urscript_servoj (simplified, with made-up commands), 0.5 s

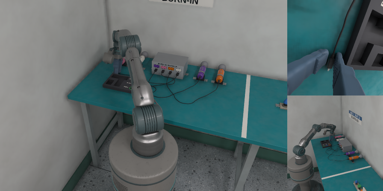R joints -60 56 56 10 81 -56, 326 598 792, -27 -11 -96, -88 -38 29, 17. Torso joints 16. Base. Camera -568 -590 1724, 55 57 -61, 71 -70 -1
servoj([-1.0465, 0.9748, 0.9832, 0.1781, 1.4172, -0.9802])
rq_move(206)
set_torso([0.016])
set_base([0.000, 0.000, 0.0000])

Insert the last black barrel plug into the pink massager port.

servoj([-1.0465, 0.9781, 0.9850, 0.1802, 1.4156, -0.9809])
rq_move(255)
